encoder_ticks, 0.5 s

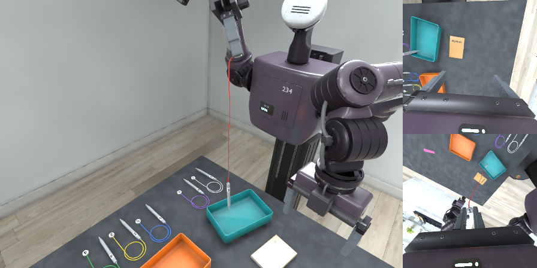R joints 156 0 -118 54 -67 82 40, 458 80 532, 7 50 -87, -79 -50 -35, 14. L joints 153 41 -147 93 -83 42 121, 483 343 251, 0 0 -100, 0 100 0, 110. Torso joints 678. Camera 849 425 658, -55 -64 -54, -76 65 1
3827,2048,710,2659,1282,2977,2502,14,3791,2513,380,3104,1103,2527,3428,110,678

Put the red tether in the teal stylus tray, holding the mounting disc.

3827,2048,710,2659,1282,2977,2502,0,3790,2513,380,3103,1103,2527,3428,110,678
